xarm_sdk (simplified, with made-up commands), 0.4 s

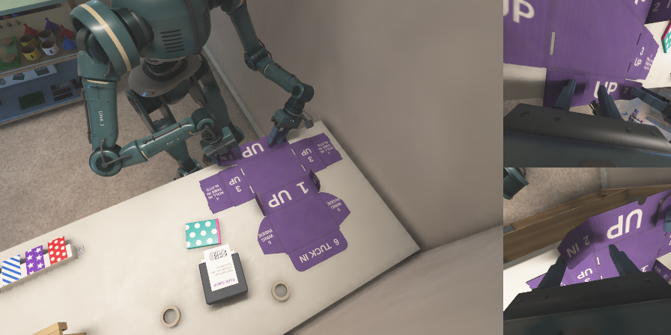R 355 -86 39, 30 19 -93, 37 88 30, 78. L 430 93 34, 0 -57 -82, -32 -78 54, 42. Base. Camera 736 -440 915, -29 38 -88, 74 67 4
right.set_servo_cartesian([354.6, -85.7, 39.2, 162.3, 11.4, 153.8])
right.set_gripper_position(603)
left.set_servo_cartesian([430.0, 92.7, 33.8, 146.7, -10.4, -15.9])
left.set_gripper_position(323)
base.move(0.0, 0.0, 0.0)

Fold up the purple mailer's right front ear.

right.set_servo_cartesian([368.2, -56.8, 75.7, 152.5, 10.2, 151.9])
right.set_gripper_position(473)
left.set_servo_cartesian([428.2, 89.3, 24.8, 146.0, -10.0, -15.9])
left.set_gripper_position(333)
